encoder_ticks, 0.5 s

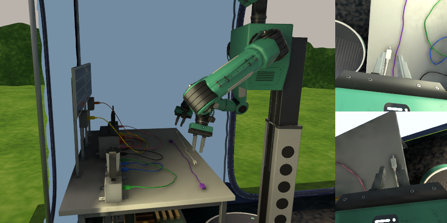R joints -14 22 -9 122 -5 -93 101, 409 -358 71, 28 -34 -90, -96 -13 -25, 27. L joints 59 27 -112 119 -138 101 23, 348 147 72, 17 39 -90, 97 12 24, 27. Torso joints 801. Base. Camera 519 1385 509, -2 -98 -20, -100 2 2
1891,2301,1950,3431,1992,993,3194,27,2720,2354,770,3404,480,3192,2314,27,801,0,0,2048

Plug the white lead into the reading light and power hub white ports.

1939,2295,1931,3343,2007,958,3178,27,2707,2355,782,3326,535,3123,2233,27,802,0,0,2048
